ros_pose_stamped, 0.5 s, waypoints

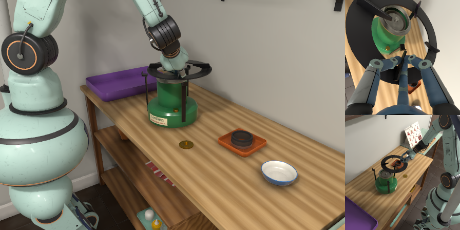R 451 -86 277, 54 49 -69, 74 -66 11, 0, tips 0 -11 146, 9 3 147, 0 3 144. Base. Camera -111 -911 593, 48 75 -44, 84 -55 -1
pose: {position: {x: 0.4515, y: -0.0863, z: 0.2765}, orientation: {x: -0.829, y: -0.397, z: -0.378, w: 0.113}}
gripper: {position: 0.0000}
thumb: {thumb_x: 0.0000, thumb_y: -0.0108, thumb_z: 0.1456}
index: {index_x: 0.0090, index_y: 0.0031, index_z: 0.1470}
middle: {middle_x: 0.0003, middle_y: 0.0032, middle_z: 0.1435}
base: {forward: 0.0000, left: 0.0000, turn_left: 0.000}

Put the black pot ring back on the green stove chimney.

pose: {position: {x: 0.4922, y: 0.0015, z: 0.2654}, orientation: {x: -0.783, y: -0.475, z: -0.371, w: 0.153}}
gripper: {position: 0.0354}
thumb: {thumb_x: 0.0000, thumb_y: 0.0161, thumb_z: 0.1272}
index: {index_x: -0.0264, index_y: -0.0150, index_z: 0.1143}
middle: {middle_x: 0.0264, middle_y: -0.0153, middle_z: 0.1164}
base: {forward: -0.0001, left: 0.0000, turn_left: 0.000}
